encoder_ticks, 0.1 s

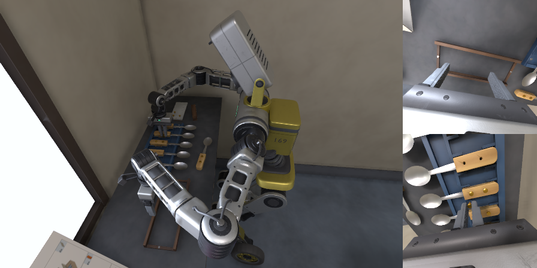R joints 92 13 -92 80 -88 89 -31, 477 -16 86, 0 0 -100, 99 12 0, 10. L joints 122 84 -116 119 -84 94 41, 344 370 122, 0 0 -100, 11 -99 0, 90. Torso joints 317. Base. Camera 68 722 792, 20 -72 -66, -97 -24 -3
3091,2199,1003,2954,1047,3063,1701,10,3441,3001,725,3402,1090,3117,2516,90,317,0,0,2048

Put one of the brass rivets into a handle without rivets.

3088,2100,1005,2871,1044,3060,1716,0,3441,3001,726,3402,1090,3117,2516,90,317,0,0,2048
